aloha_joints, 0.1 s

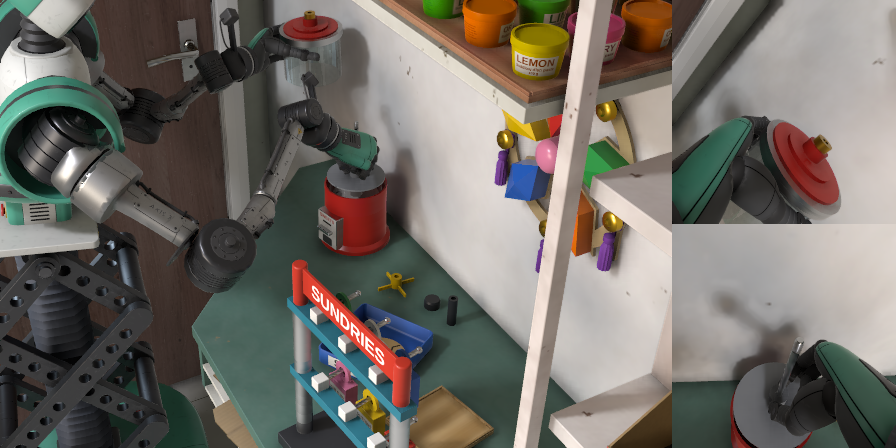R joints 55 32 -53 104 31 -74 78, 570 -44 164, 11 40 -91, 97 -25 1, 9, tips 16 30 124, 15 63 125, 7 45 63, -10 43 56, -22 42 51. L joints 36 16 -44 126 -48 -100 136, 527 132 356, 99 -10 -11, -10 -100 0, 96, tips 14 14 122, 20 -112 120, 3 -110 125, -13 -109 121, -29 -104 103. Torso joints 280. Base. Camera 72 -1568 1147, 24 79 -57, 96 -29 0
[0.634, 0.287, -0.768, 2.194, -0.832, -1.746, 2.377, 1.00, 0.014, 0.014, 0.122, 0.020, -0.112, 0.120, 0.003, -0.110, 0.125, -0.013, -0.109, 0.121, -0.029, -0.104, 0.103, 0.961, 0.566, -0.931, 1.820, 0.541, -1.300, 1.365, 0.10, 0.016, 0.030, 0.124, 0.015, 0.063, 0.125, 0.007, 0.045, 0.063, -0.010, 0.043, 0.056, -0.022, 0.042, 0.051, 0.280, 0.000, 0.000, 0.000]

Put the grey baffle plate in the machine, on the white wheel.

[0.636, 0.286, -0.768, 2.196, -0.833, -1.748, 2.374, 0.99, 0.012, -0.011, 0.126, 0.021, -0.106, 0.122, 0.006, -0.095, 0.126, -0.013, -0.101, 0.123, -0.029, -0.101, 0.105, 0.931, 0.570, -0.948, 1.810, 0.511, -1.261, 1.376, 0.00, 0.018, 0.043, 0.120, 0.017, 0.050, 0.121, 0.007, 0.045, 0.063, -0.010, 0.043, 0.055, -0.022, 0.042, 0.051, 0.280, 0.000, 0.000, 0.000]
